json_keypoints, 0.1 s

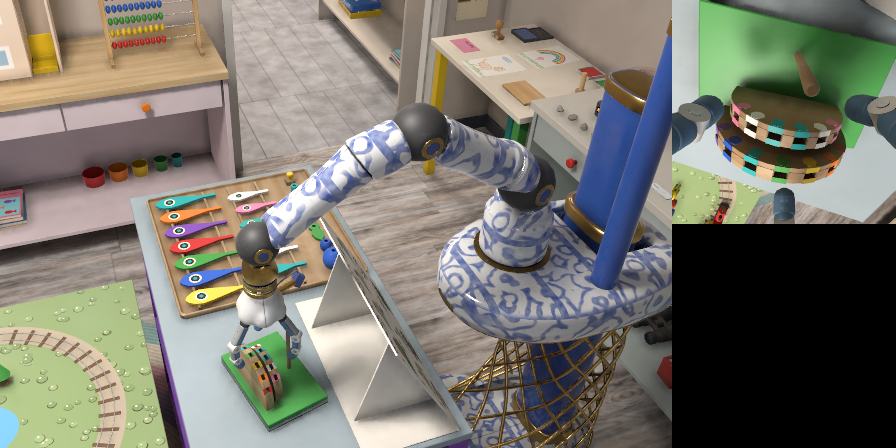R 619 47 110, 1 0 -100, 10 99 0, 94, tips 0 -55 147, 48 28 147, -48 28 146. Base. Camera 836 960 1140, -29 -73 -62, -94 35 2
{"arm": {"points": [618.2, 47.9, 230.2, 613.1, -9.5, 110.4, 624.6, 104.4, 110.0], "thumb": [0.0, -54.9, 146.5], "index": [47.9, 27.7, 146.8], "middle": [-47.9, 27.9, 146.4]}, "base": [0.0, 0.0, 0.000]}

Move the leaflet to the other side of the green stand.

{"arm": {"points": [618.7, 48.0, 244.9, 613.1, -9.5, 125.1, 624.7, 104.6, 124.7], "thumb": [0.0, -55.6, 146.6], "index": [48.6, 28.1, 146.0], "middle": [-47.7, 28.2, 146.5]}}
